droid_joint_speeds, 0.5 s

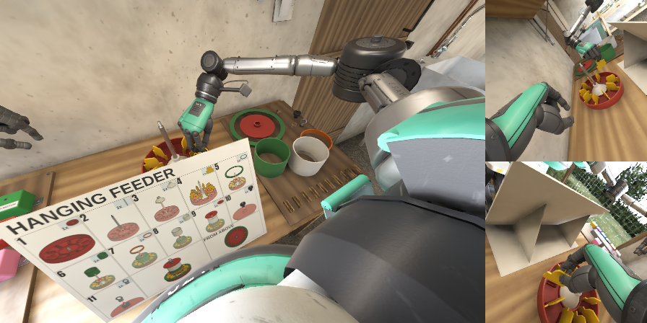R joints 91 47 -97 89 133 -75 -87, 427 -117 146, -7 9 -99, -49 86 11, 0, tips 15 39 124, 24 53 125, 6 53 125, -10 42 56, -22 42 51. L joints 79 53 -67 69 131 -75 -71, 558 231 240, 6 -33 -94, -16 93 -34, 5, tips 15 -33 125, 16 -61 126, 6 -44 75, -10 -40 66, -22 -39 60. Torso joints 320. Base. Head -31 50. Camera 88 -40 518, 50 -33 -80, -52 -85 3

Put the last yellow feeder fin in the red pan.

[-0.13, -0.31, -0.02, -0.30, -0.03, 0.01, -0.15, 1.00, 0.000, 0.000, 0.000, 0.000, 0.000, 0.000, 0.000, 0.000, 0.000, 0.000, 0.000, 0.000, 0.000, 0.000, 0.000, 0.00, 0.00, 0.00, 0.00, 0.00, 0.00, 0.00, 0.95, 0.000, 0.000, 0.000, 0.000, 0.000, 0.000, 0.000, 0.000, 0.000, 0.000, 0.000, 0.000, 0.000, 0.000, 0.000, 0.001, 0.000, 0.000, 0.000, 0.00, 0.00]
